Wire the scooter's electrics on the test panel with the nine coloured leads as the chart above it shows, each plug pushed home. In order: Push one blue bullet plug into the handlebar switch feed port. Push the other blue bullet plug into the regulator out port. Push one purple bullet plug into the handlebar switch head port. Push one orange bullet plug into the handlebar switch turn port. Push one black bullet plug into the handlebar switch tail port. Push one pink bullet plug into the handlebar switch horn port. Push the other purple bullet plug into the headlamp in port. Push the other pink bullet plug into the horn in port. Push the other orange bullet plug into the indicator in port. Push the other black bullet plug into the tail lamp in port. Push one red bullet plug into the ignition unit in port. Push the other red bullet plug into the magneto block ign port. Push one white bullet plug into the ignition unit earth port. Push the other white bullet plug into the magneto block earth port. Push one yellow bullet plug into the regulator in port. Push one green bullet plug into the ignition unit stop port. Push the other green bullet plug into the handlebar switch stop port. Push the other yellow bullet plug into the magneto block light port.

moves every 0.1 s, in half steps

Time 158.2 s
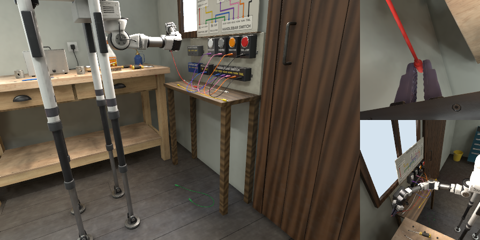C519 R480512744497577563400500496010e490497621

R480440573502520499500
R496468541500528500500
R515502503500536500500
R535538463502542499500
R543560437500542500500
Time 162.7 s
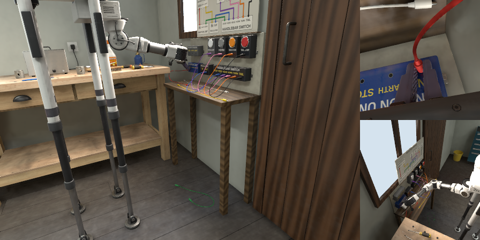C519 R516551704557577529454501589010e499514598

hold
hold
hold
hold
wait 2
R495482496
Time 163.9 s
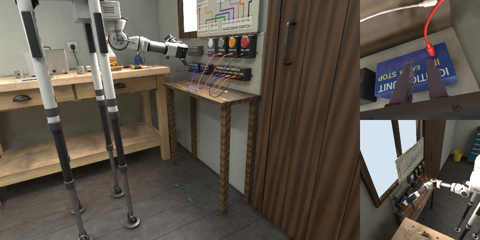C519 R512540695553583518469500595019e500511598

R470450440492530526500e509462496
R467454440493530528500e513450485
R468460439493530528500e516438478
R468464439495530529500e515440471
R470472437498530527500e513448465
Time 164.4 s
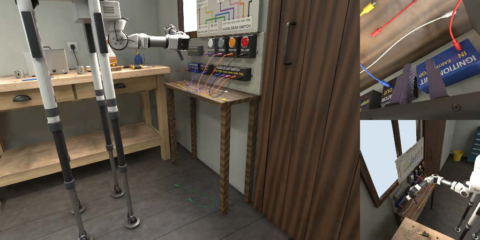C519 R504529679535594502495500600019e503498594

R473482438499532526500e515450453
R477496437500536520500
R480510440499538516500
R488522448500540507500
R497538457500540500500
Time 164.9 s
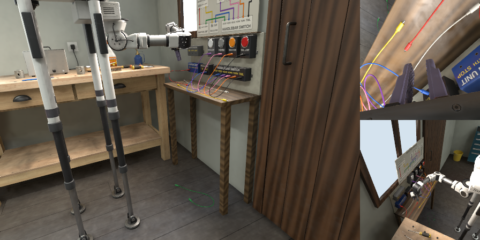C519 R499531665523597494527499596019e506496583

R506548465497540492500
R509552473493538488500
R513554480491536484500
R515554483488534481500
R519556488485532481500
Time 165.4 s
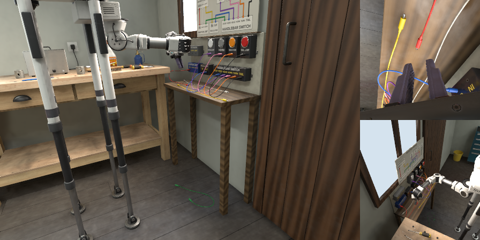C519 R502543659530593481554500584019e505502583

R518556491484532482500
R520556493484532482500
R520554493484532482500
R518552494483532485500
R516552495483532485500
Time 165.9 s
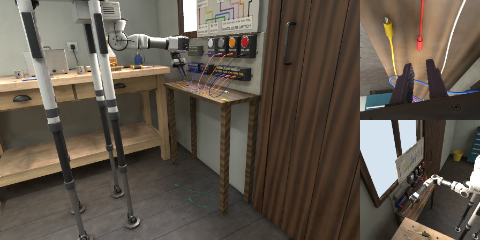C519 R507558657535583456577501563019e503502592

R512546493486532488500
R510540493488528491500
R505528494492522496500
R502520496496514498500
R499510498
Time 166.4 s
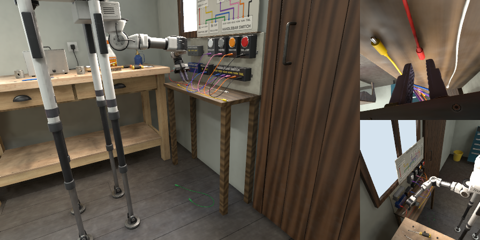C519 R509566656530577443588500547019e501502600

R499504498500502500500
R500500500
hold
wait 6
R502500499
hold
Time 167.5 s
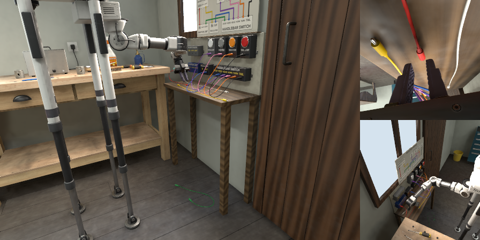C519 R509566655530577443588500547019e501503600

Re491382537
Re486360541
hold
R504506495
R513520485
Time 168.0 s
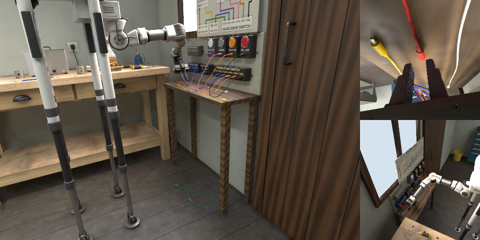C519 R509567655530577443589500547019e499485606

R517526479
R512526483500498500500
R507524492
R503524498
R502518499
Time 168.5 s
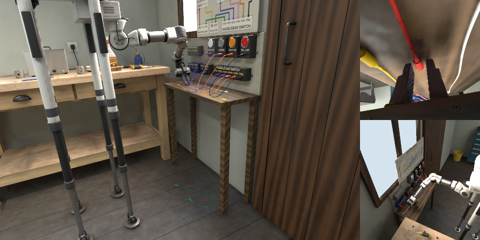C519 R512573652530577443588501547019e500489603

hold
hold
R500504500500500500480
hold
hold
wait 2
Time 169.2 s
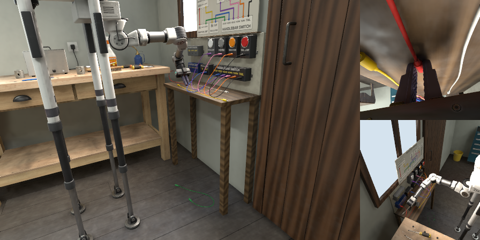C519 R512573652530577443588500547011e500489604

hold
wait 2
R500484500
R500462500e501470494
R502436499e501456492
R500420500e495432494
